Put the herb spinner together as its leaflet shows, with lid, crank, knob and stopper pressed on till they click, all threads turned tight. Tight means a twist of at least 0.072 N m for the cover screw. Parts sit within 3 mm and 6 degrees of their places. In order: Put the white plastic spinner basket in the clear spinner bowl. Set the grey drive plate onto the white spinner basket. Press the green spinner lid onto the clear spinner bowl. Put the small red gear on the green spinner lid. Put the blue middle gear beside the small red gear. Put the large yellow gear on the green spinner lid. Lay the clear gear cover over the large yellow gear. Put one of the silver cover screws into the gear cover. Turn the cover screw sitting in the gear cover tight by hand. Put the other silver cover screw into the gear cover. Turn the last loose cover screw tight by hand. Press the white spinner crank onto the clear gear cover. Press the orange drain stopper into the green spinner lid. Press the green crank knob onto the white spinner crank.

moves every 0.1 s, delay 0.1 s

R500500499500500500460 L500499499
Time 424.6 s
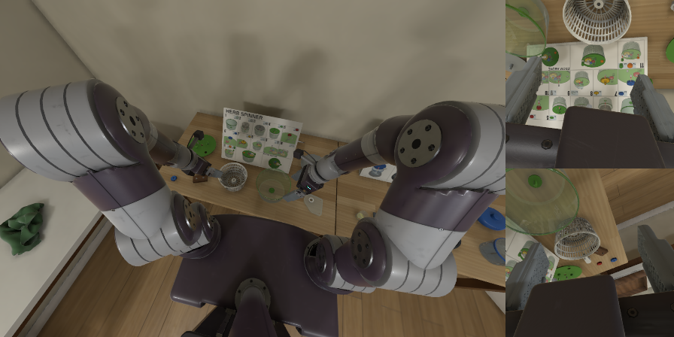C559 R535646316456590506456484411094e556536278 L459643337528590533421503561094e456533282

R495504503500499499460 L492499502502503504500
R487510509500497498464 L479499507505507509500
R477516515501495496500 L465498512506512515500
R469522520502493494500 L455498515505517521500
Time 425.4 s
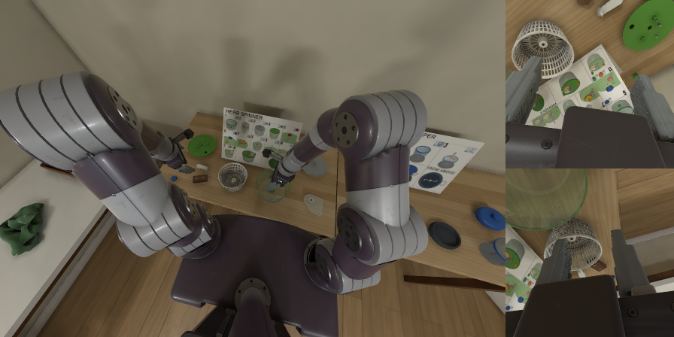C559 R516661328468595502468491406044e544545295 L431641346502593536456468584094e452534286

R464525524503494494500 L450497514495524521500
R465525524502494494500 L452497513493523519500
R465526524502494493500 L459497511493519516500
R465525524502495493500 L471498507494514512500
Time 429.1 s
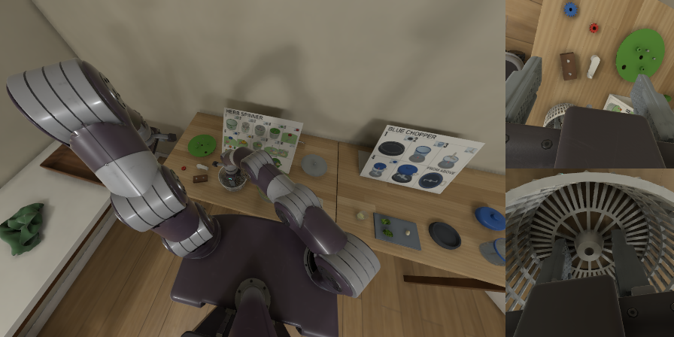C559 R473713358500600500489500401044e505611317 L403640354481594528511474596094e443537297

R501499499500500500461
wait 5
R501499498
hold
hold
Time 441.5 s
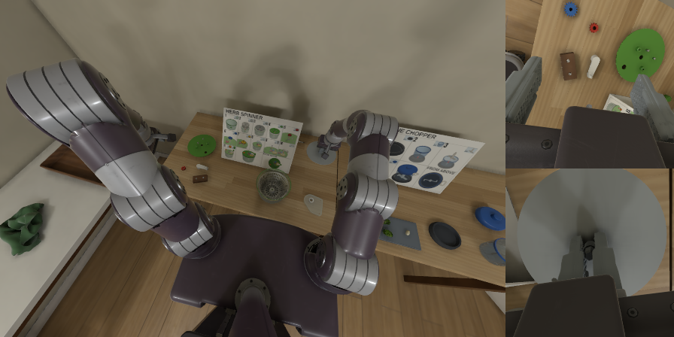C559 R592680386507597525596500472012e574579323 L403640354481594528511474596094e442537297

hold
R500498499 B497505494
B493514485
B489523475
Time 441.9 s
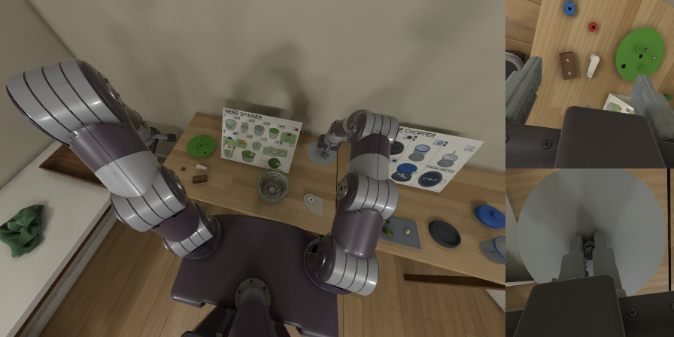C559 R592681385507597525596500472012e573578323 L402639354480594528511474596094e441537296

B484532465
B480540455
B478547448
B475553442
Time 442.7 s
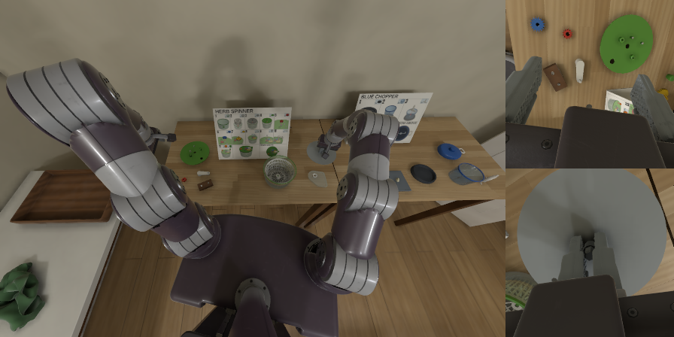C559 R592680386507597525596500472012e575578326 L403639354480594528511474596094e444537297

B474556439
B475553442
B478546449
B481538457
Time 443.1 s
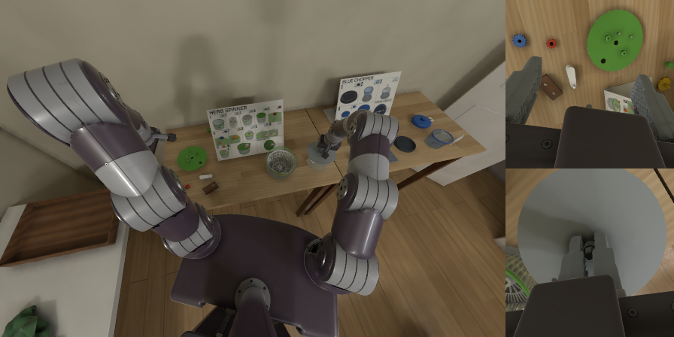C559 R593680386508597525596500472012e576579326 L403640355481594528511474596094e444537298

B485531465
B489522475
B493512486
hold
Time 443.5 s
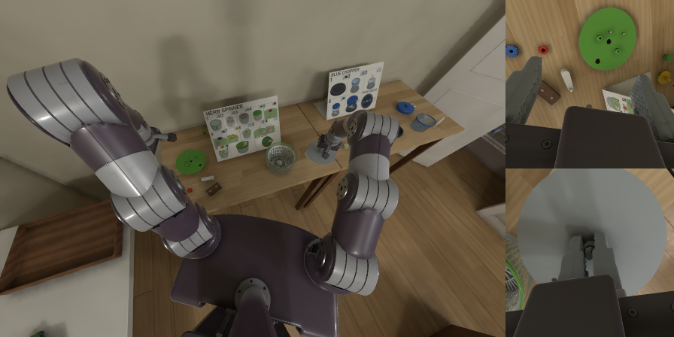C559 R593680386508597525596500472012e576579324 L404640354481594528511474596094e444537298

hold
hold
hold
hold
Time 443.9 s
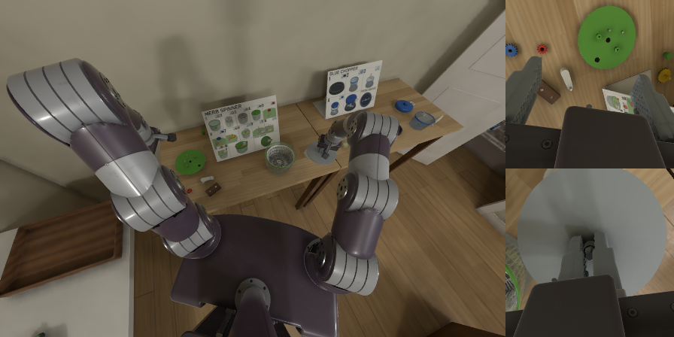C559 R592681386507597525596500472012e573579323 L403640354480594528511474596094e441537297

hold
hold
hold
hold
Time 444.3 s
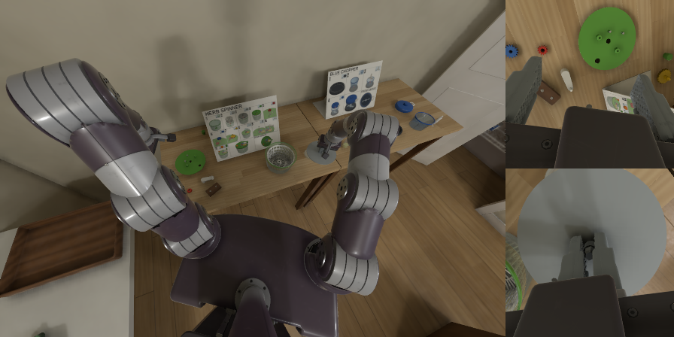C559 R593680386508597525596500472012e574578323 L403640354481594528511474596094e442537297

R489498500500498500500
R476496500500495500500
R464495501500492500500
R456495502500491500500
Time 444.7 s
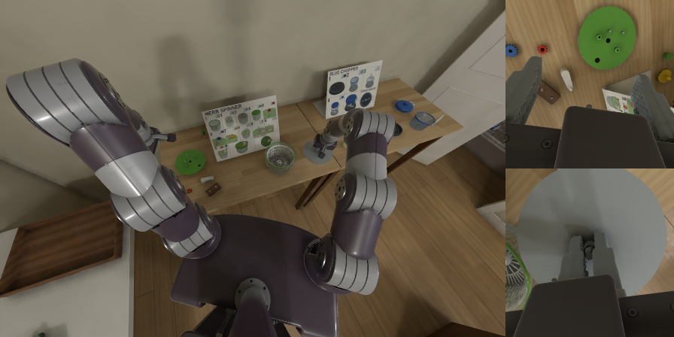C559 R585680386506597525597500477012e571577323 L403640354481594528511474596094e442537297

R452496501500490500500
R451495502500489501500
R452494502500489501500
R452495502500490501500
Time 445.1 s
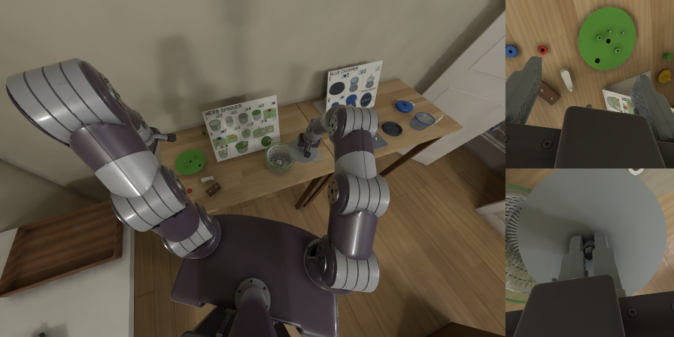C559 R567678387503597526599499490012e560575324 L403640354481594528511474596094e442537297

R452496502500490501500
R455498502501490501500
R466506501501492501500
R479513500500495500500
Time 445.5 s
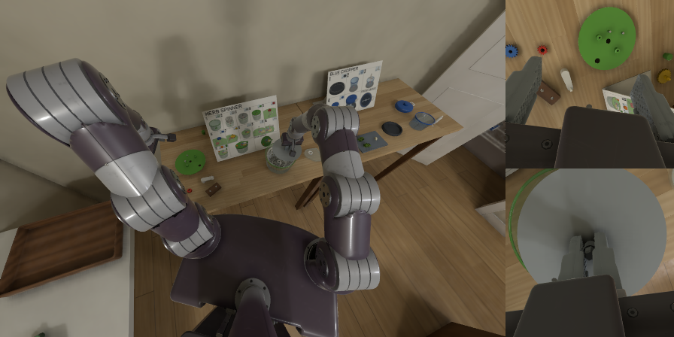C559 R544677389498596526600500507012e549574324 L403640354481594528511474596094e442537297

R490517499
R497516499
R500510499
R501502498
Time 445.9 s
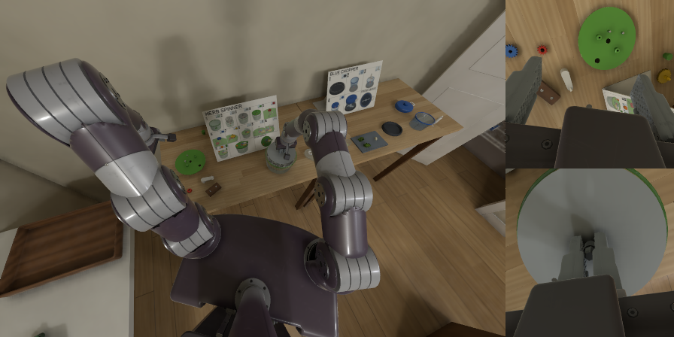C559 R539685389498597526600500510012e546580326 L403640354481594528511474596094e442537297

hold
hold
hold
R502502499
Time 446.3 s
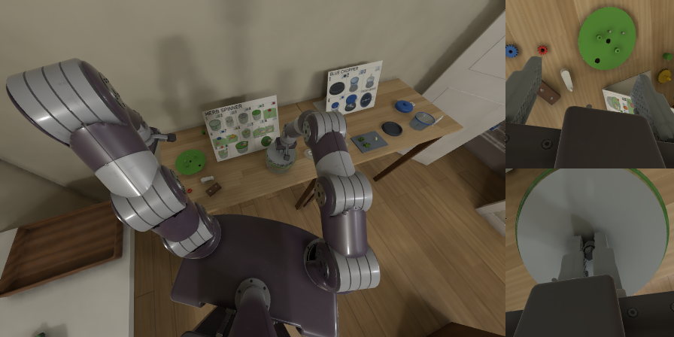C559 R539685389498596526600500510012e546580326 L403640354481594528511474596094e442537297

R502504499
R502504499
R502503499
R501504498
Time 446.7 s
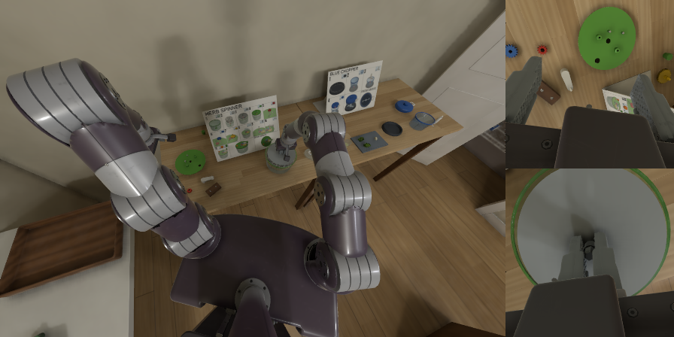C559 R540687389498597526600500510012e546582327 L403640354481594528511474596094e442537297

R501504498
R501504499
R501504499
R501504499
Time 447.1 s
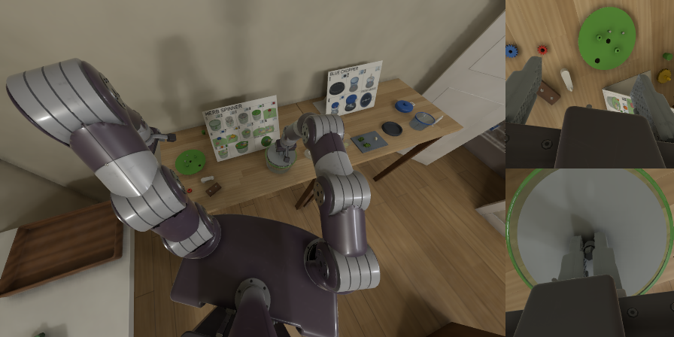C559 R540689389498597526600500510012e546583327 L403640354481594528511474596094e442537297

R500504499
R500504498
R501504498
R501504499
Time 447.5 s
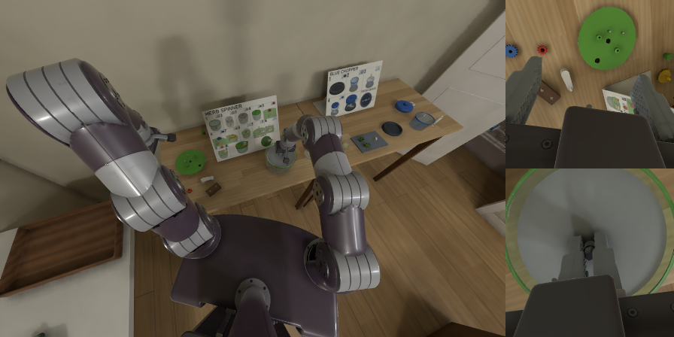C559 R540691389498597526600500510012e546585328 L403640354481594528511474596094e442537297

R501504499
hold
R501499499
hold
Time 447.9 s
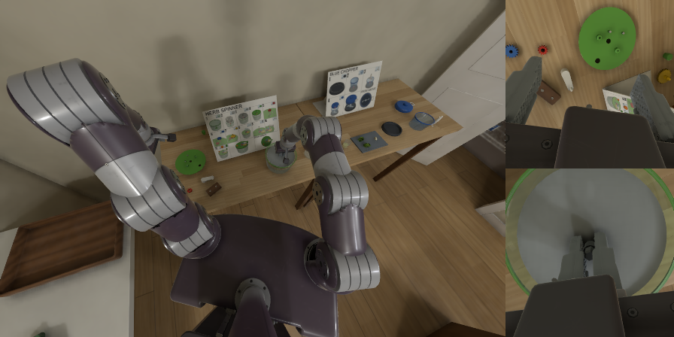C559 R540692389498596526600500510012e546586329 L403640354481594528511474596094e442537298

hold
hold
hold
hold
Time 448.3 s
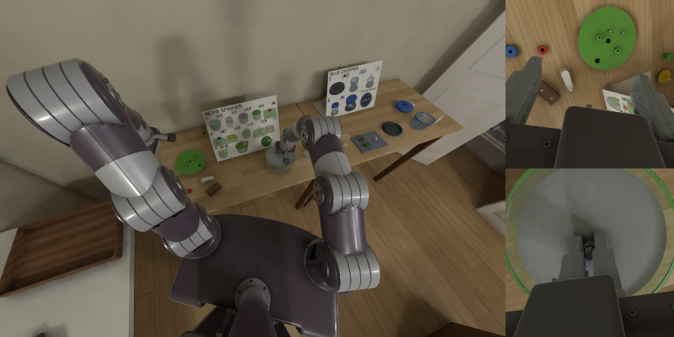C559 R540692389498596526600500510012e546586328 L403640354481594528511474596094e442537297

hold
R501500500
hold
R501500498
hold
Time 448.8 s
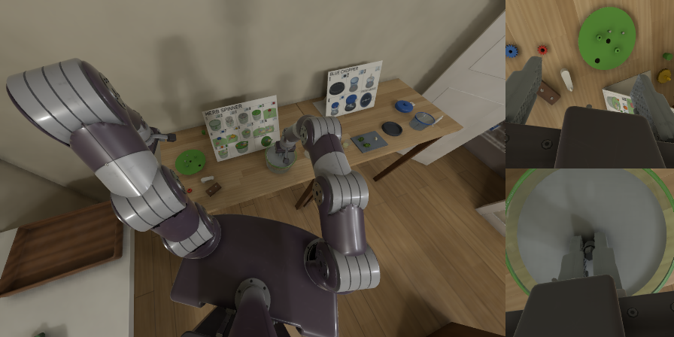C559 R540692389498597526600500510012e546586328 L403640354481594528511474596094e442537297

R502501498
hold
R503501499
R503501500500500500500
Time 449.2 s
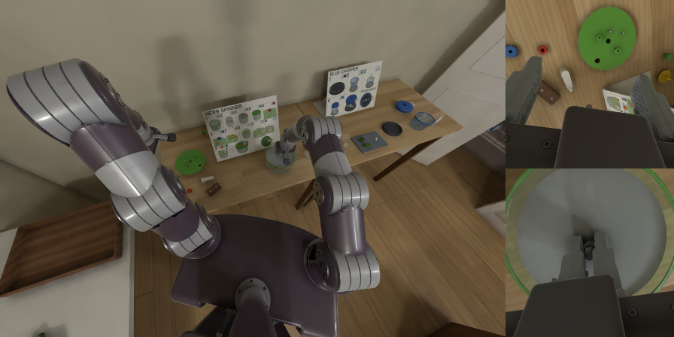C559 R540692389497596526600500510012e546586328 L403640354481594528511474596094e442537297

R502501500
hold
R501501500
hold
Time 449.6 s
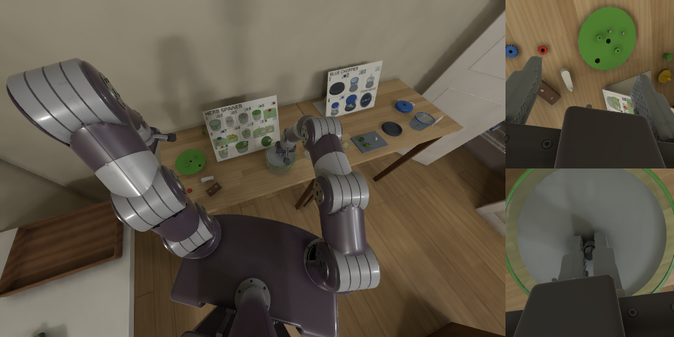C559 R540692389497597526600500510012e546586328 L403640354481594528511474596094e443537298

R500501500
R501501499
hold
hold
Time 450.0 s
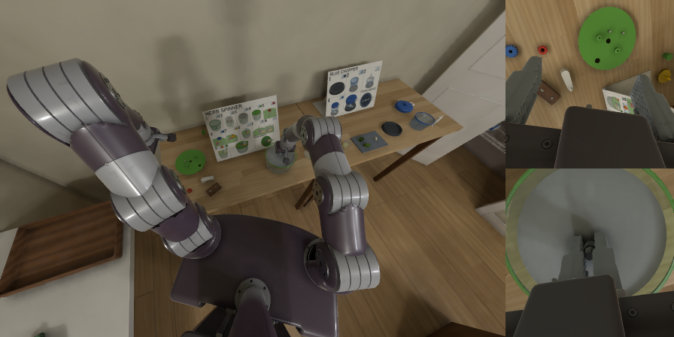C559 R540692389497596526600500510012e546586328 L403640354481594528511474596094e442537298

R502503499
R502504499
hold
R501499500500500500500
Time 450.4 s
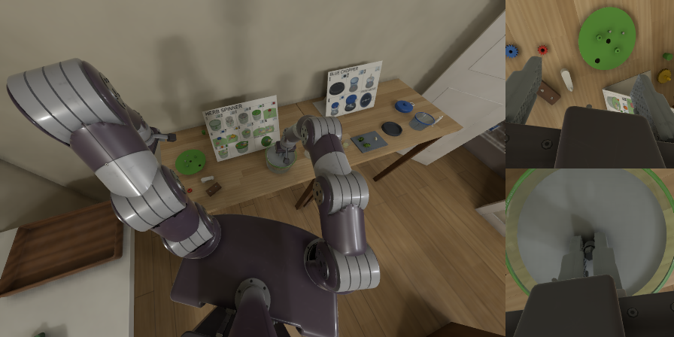C559 R540692389497596526600500510012e546586329 L403640354481594528511474596094e442537298

hold
hold
R501500499
hold
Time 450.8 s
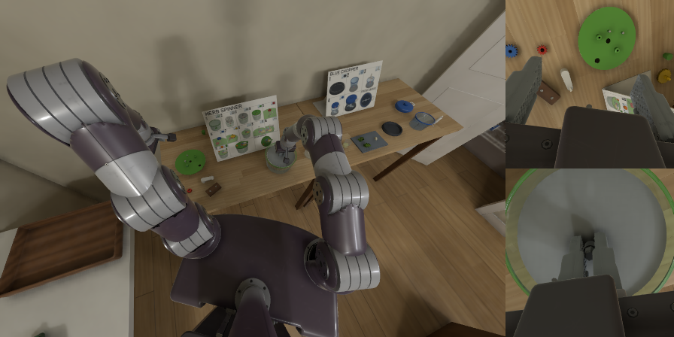C559 R540692389497597526600501510012e546586328 L403640354481594528511474596094e442537297

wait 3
R501500499
hold
R501501498
hold
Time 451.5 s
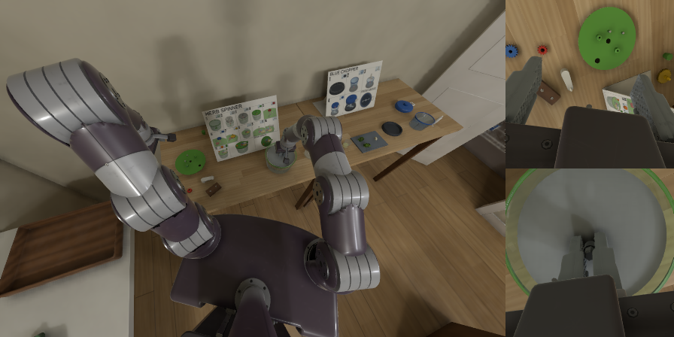C559 R540692389497596526600500510012e546586328 L403640354481594528511474596094e442537297

R502501498
hold
R503501499
R503501500
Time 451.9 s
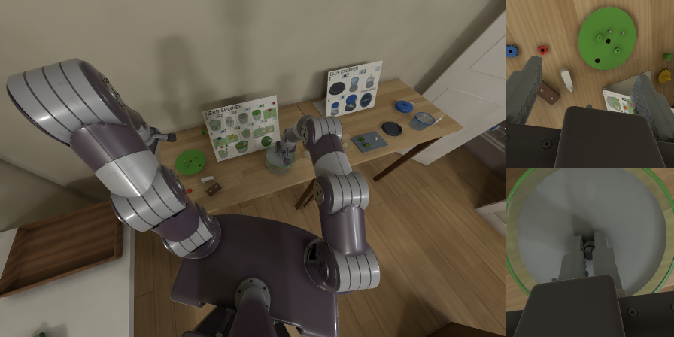C559 R540692389497596527600501510012e546586328 L403640354481594528511474596094e442537297

R502501500500500499500
R501501500
hold
R500501500
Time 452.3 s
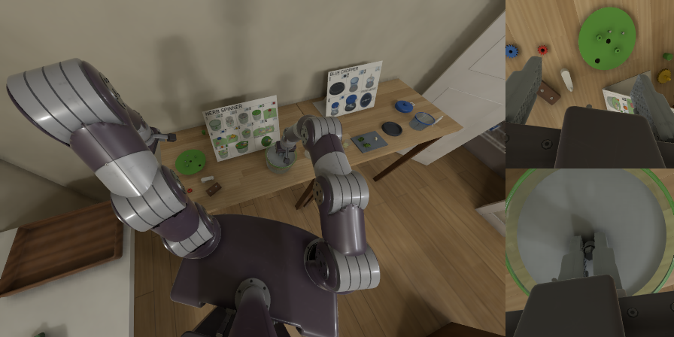C559 R540692389497597526600500510012e546586328 L403640354481594528511474596094e443537298

R500501499
hold
R501501499
R502502499
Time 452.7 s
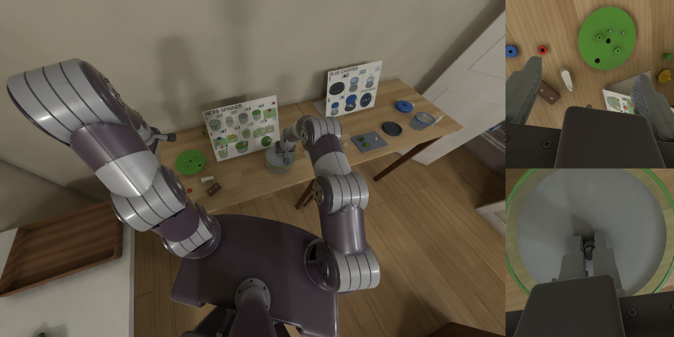C559 R540692389498596526600500510012e546586328 L403640354481594528511474596094e442537298

R502504499
hold
R502505499
hold
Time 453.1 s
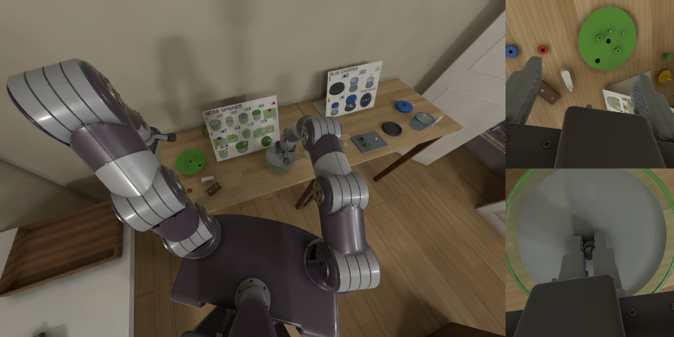C559 R540692390497596527600500510012e546586329 L403640355481594528511474596094e442537298

R501500500
R501500499
hold
hold
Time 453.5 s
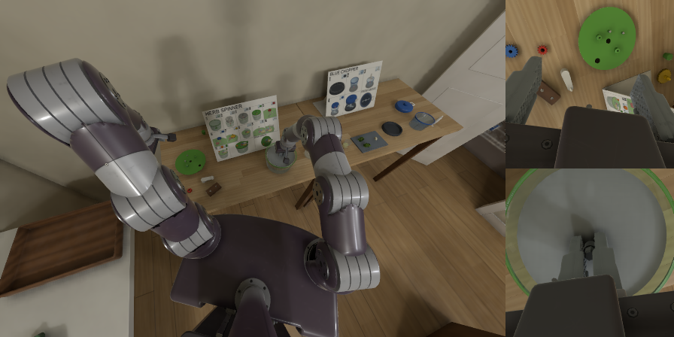C559 R540692389497596526600500510012e546586328 L403640354481594528511474596094e442537297

hold
hold
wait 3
R501501498
R501501497
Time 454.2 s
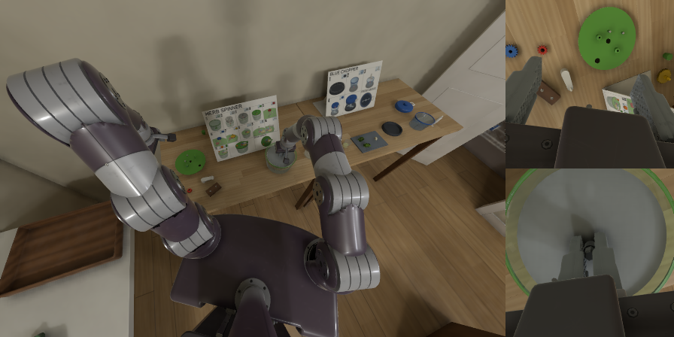C559 R540692389497596526600500510012e546586328 L403640354481594528511474596094e442537297

hold
R503501498
hold
R503501499
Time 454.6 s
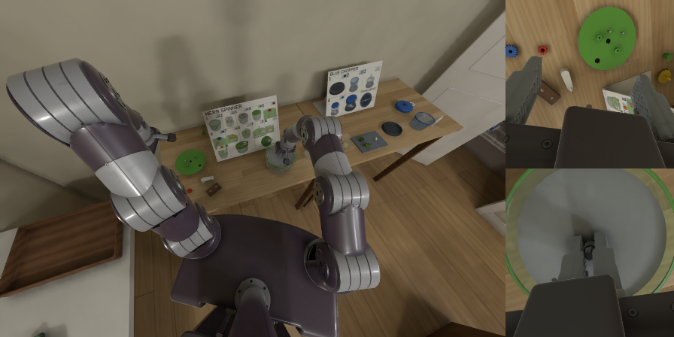C559 R540692389497596527599500510012e546586328 L403640354481594528511474596094e442537297

R503501500
R502501501
R501501501
R500501500
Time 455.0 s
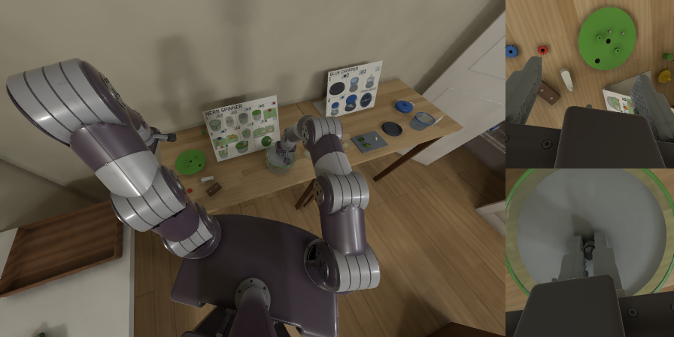C559 R540692389497597526599501510012e547586328 L403640354481594528511474596094e443537298

hold
R500501499
R501501498
hold
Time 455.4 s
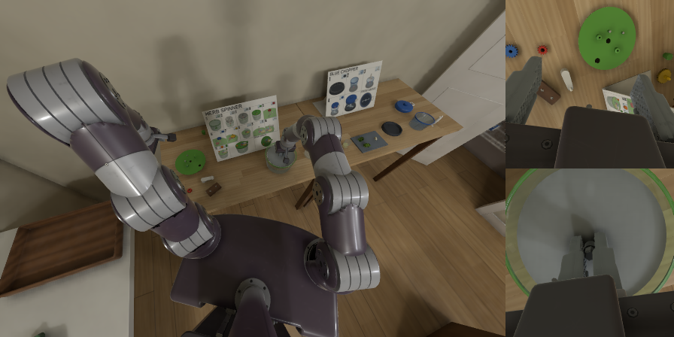C559 R540692390498596526600500510012e546586328 L403640354481594528511474596094e442537298

R502503499
R502505499
hold
R501499500
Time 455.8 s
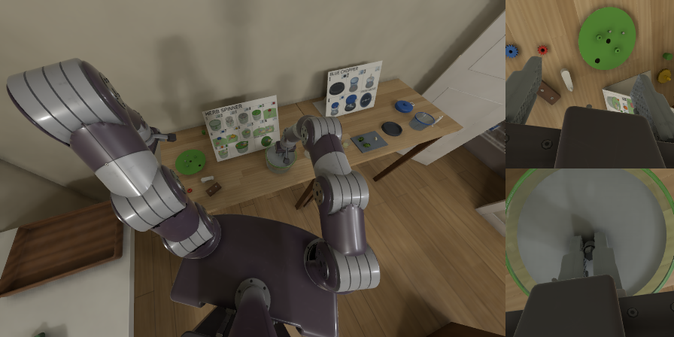C559 R540692390497596527599500510012e546586329 L403640354481594528511474596094e442537298

R501499499
hold
hold
hold
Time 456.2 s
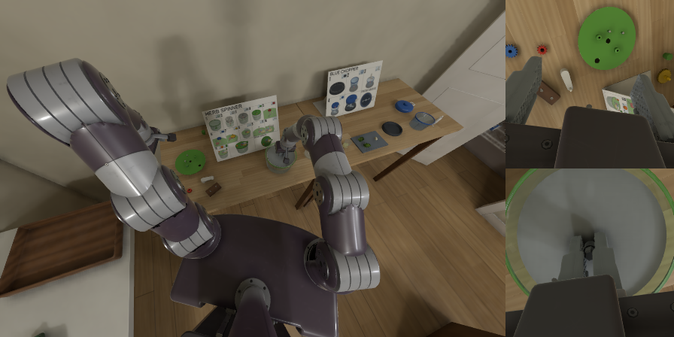C559 R540692389497597526600500510012e546586328 L403640354481594528511474596094e442537297

hold
hold
R500500498
R499501497
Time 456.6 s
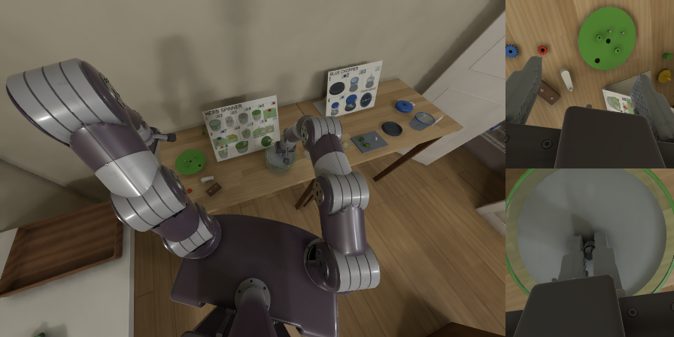C559 R540692389497596526600500510012e546586328 L403640354481594528511474596094e442537297

R499502497
R500502498499500500500
hold
hold
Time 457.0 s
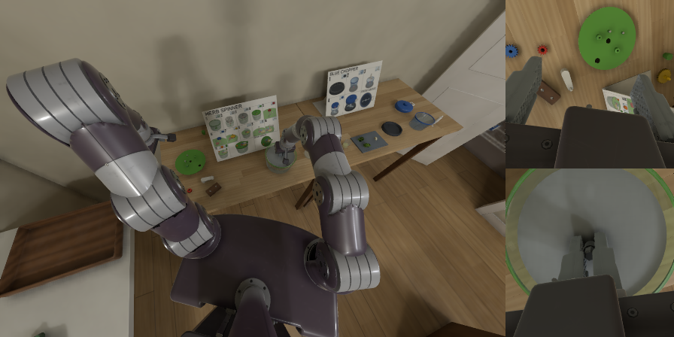C559 R539692389498596527600499510012e545586328 L403640354481594528511474596094e442537298

R501499499500500500500
hold
hold
hold
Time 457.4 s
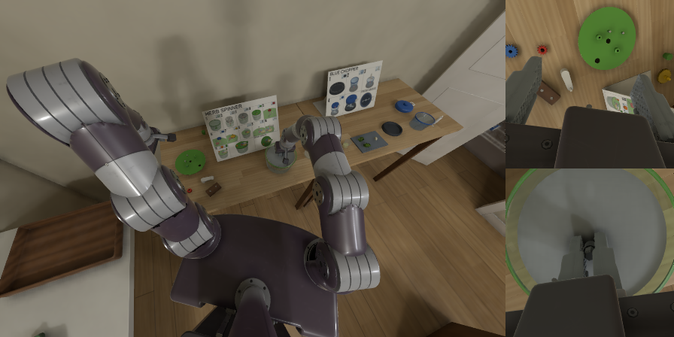C559 R539692389498596526600499510012e545586328 L403640354481594528511474596094e442537297

R501499499500500500522
hold
hold
hold
hold
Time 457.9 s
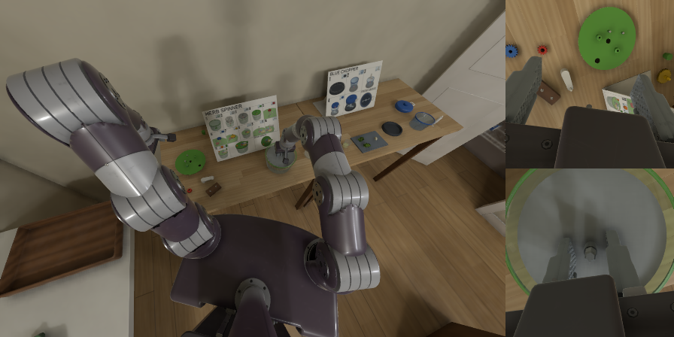C559 R540692389498596526600499510034e545586328 L403640354481594528511474596094e442537297

R500492498 L501500502499505501500
R500480498 L502501507498512503500
R505470495500501501500 L503503513497519505500
R512464490499503501500 L504504518497526507500
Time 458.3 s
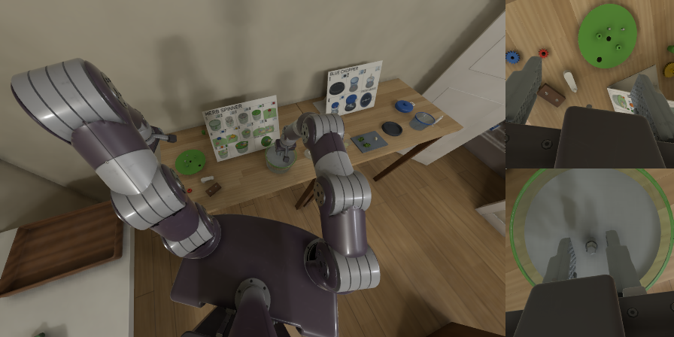C559 R540686388498596527600500510034e545582327 L403640357481594528524477594094e442538298

R522466482500506500500 L506505520496530508500
R532475472500508500500 L506505521496530508500
R539481466500510501500 L505504521496530509500
R542483465500511501500 L505504521496531509500
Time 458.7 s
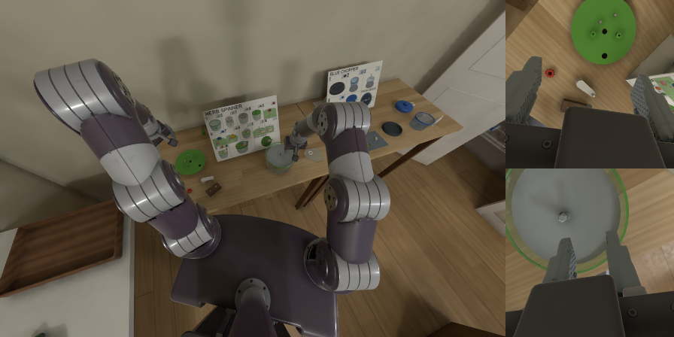C559 R551673379500596527600500500034e551568320 L405643366483594529565489575094e440541305

R542483465499511500500 L505505521497530509500
R542483465499512500500 L504505522497530509500
R542483465500512500500 L504505522496530509500
R543484464500512499500 L505505521496530509500
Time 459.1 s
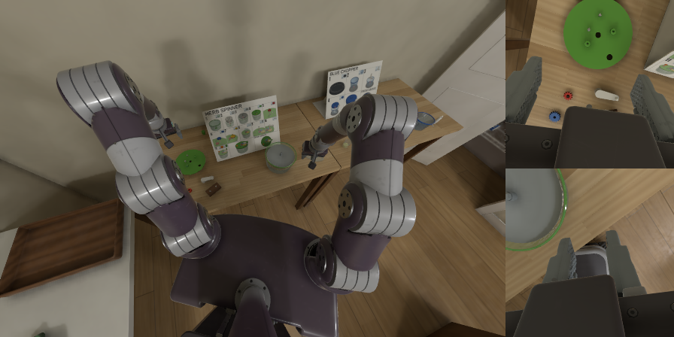C559 R568666365503596528598502483034e560557310 L407646377484594531593504537094e439545312

R542484464500512499500 L505505521497530509500
R542484464500513499500 L505506521497530509500
R543484464500514499500 L505506521497530509500
R543483464500514499500 L504505522497530510500
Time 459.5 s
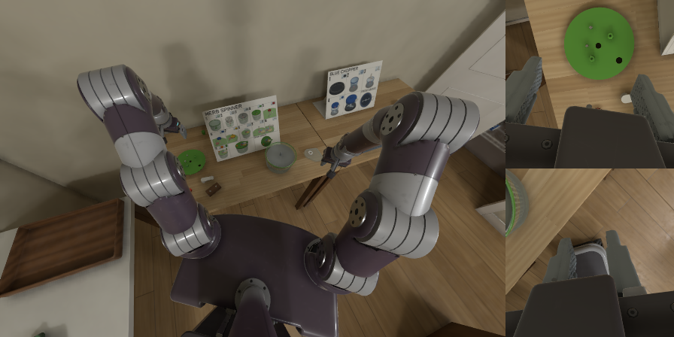C559 R586659349509596528594501465034e567549299 L409649387486593532598518491094e438550319

R543483465500514499500 L504505522497530510500
R544484464500515499500 L504505522497530510500
R544484463500516499500 L504505522497530510500
R543483464500516498500 L504505522497530510500
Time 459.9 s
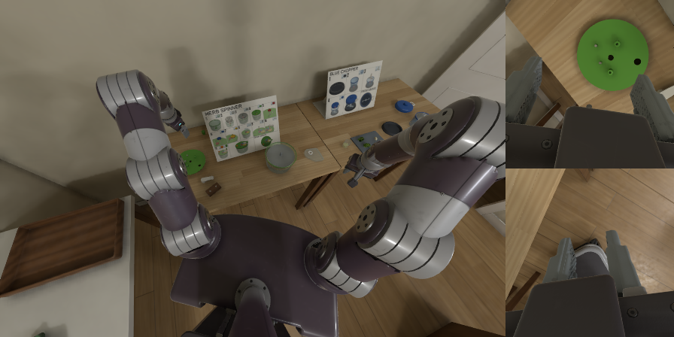C559 R605652335516595526584501445034e573543287 L410652397487593533579530447094e438555325

R543483463500516498500 L504505521498530510500
R543484463500516498500 L504505521498528510500
R543484463500516498500 L504505517498524508500
R541484465500515498500 L503503513499518506500
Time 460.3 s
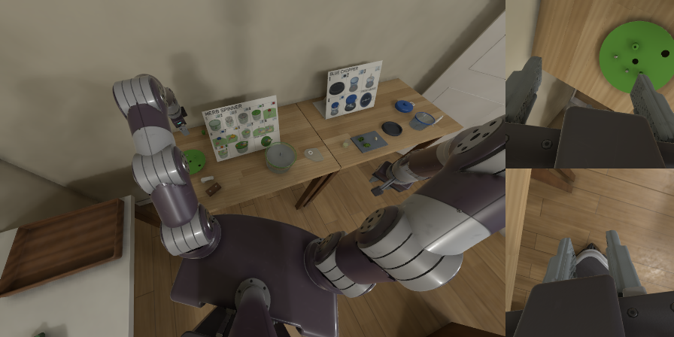C559 R623645319523595523569501427034e577539277 L412654407488593534543536417094e438562332

R535487470500513498500 L501501507500510504500
R526490476500510499500
R516493485500506499500 L500499499
R507497493 L500499499500500500500
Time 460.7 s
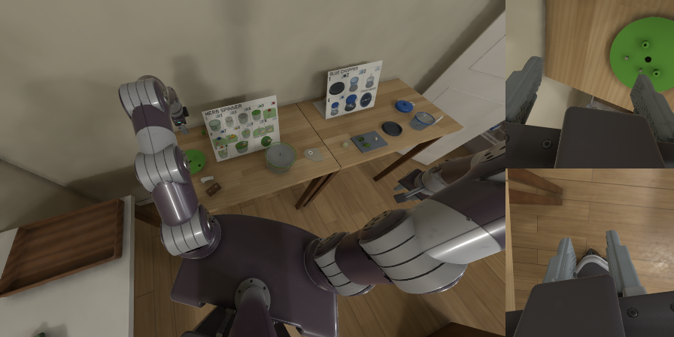C559 R636640309528594519555501417034e579538271 L413655410488593535530537412094e438565334

hold
hold
hold
R500500498500501500500
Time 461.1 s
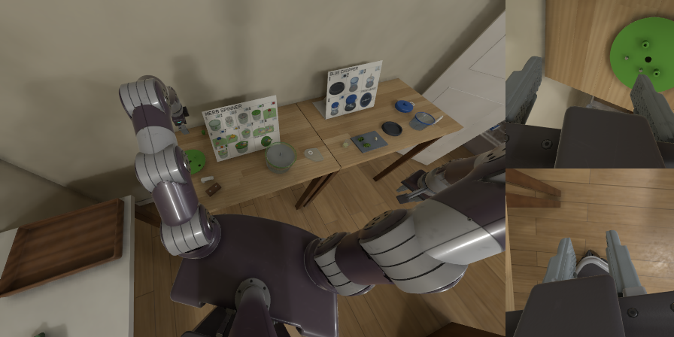C559 R637640308529594519555500416034e579538270 L413655410488593535530537412094e438565334

hold
L499498498
R500499499
hold
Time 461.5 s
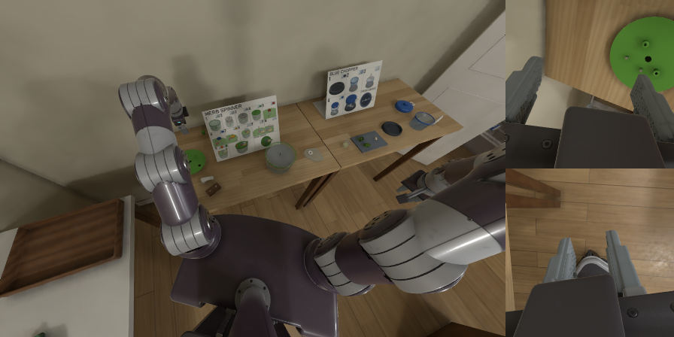C559 R637640308529594518554500416034e579538271 L413655410488593535530537412094e438565334

hold
L500500498500499499500
L499504496500493497500
L499509494500485494500
L498514492499478492500
